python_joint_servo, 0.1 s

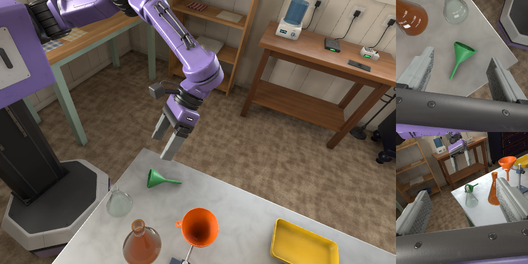R joints 150 87 31 98 20 -77 120, 499 -311 268, 27 96 -7, 96 -28 -10, 94. L joints 120 24 44 64 10 -88 89, 598 123 145, -15 -52 -84, -77 59 -24, 78. Torso joints 668. Camera 805 -163 579, -26 64 -73, 86 50 13
right.servo_j([2.620, 1.516, 0.540, 1.702, 0.344, -1.342, 2.093])
right.gripper.move(0.094)
left.servo_j([2.092, 0.412, 0.759, 1.114, 0.178, -1.539, 1.555])
left.gripper.move(0.078)
torso.move(0.668)

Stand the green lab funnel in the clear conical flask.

right.servo_j([2.621, 1.518, 0.541, 1.703, 0.343, -1.343, 2.095])
left.servo_j([2.055, 0.287, 0.742, 1.037, 0.101, -1.571, 1.509])
